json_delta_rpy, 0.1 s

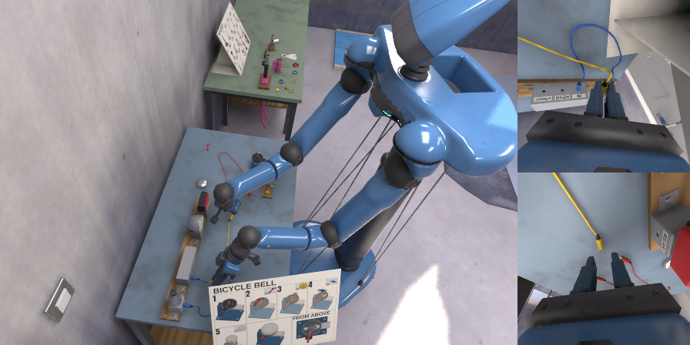R 562 -9 66, -15 -30 -94, 88 -47 1, 29. L 641 310 114, 50 25 -83, 11 93 34, 10. Base. Camera 651 782 1281, -15 -62 -77, -99 15 7

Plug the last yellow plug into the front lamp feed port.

{"right": {"position": {"x": 0.1, "y": 0.5, "z": 0.3}}, "left": {"grip": 0.01}}
